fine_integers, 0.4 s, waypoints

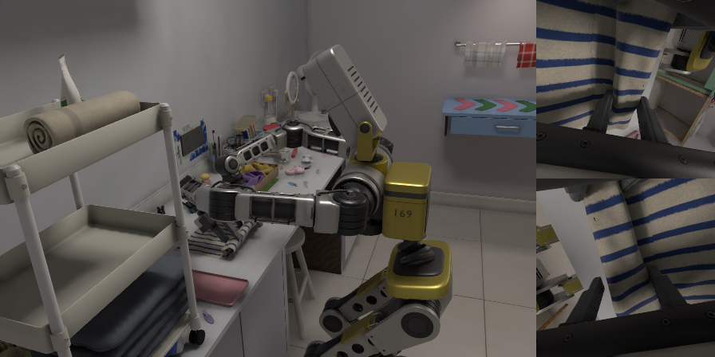R 410 12 800, -31 3 -95, 95 -7 -31, 62. L 420 117 802, -68 4 -73, -73 5 68, 33. Base. Camera -159 1219 1492, 35 -86 -37, -93 -36 -6
40982,1202,80030,-21139,-19715,3089,6249,41986,11703,80168,17265,-18520,-7173,3300,0,0,0

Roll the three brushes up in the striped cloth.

40807,1461,79845,-22627,-21096,545,5849,42019,11731,80151,17297,-18522,-7194,2329,-5,1,-2
